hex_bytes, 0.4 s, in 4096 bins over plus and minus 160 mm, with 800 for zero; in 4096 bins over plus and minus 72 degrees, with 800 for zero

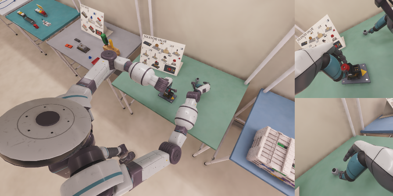R 374 1069 715, -1 58 81, 100 0 1, 28, tips 21 25 153, 22 91 155, 9 54 93. L 79 1024 644, 0 100 0, -32 0 -95, 24, tips 22 -36 152, 34 -81 154, 8 -80 153. Base. Camera 1996, -8 87 48, 100 9 0

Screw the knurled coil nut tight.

800800800800800800C4980080080080080080080080080080180380D7FF807BCEECF7F77EF808800800800800800800800800800
